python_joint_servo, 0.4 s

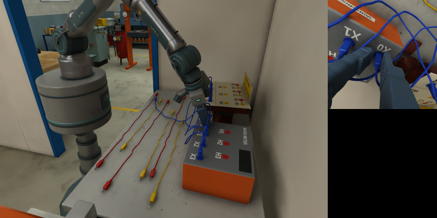R joints 35 51 82 26 34 -52, 646 -349 134, 34 7 -94, 4 100 8, 20. Torso joints 310. Base. Camera 502 -1032 532, -2 89 -46, 100 1 -2
arm.servo_j([0.604, 0.896, 1.435, 0.457, 0.600, -0.902])
arm.gripper.move(0.020)
torso.move(0.310)
base.move(0.000, 0.000, 0.000)

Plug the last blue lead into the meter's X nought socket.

arm.servo_j([0.601, 0.825, 1.467, 0.439, 0.683, -0.831])
